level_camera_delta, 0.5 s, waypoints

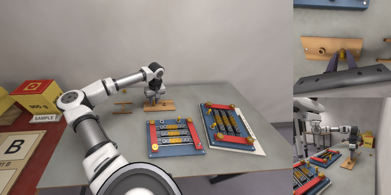R 45 510 467, 0 100 0, -94 0 -33, 27. Base. Camera 552, 0 71 70, 100 0 0

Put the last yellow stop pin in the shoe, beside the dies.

R500500500500499500481 B500500500
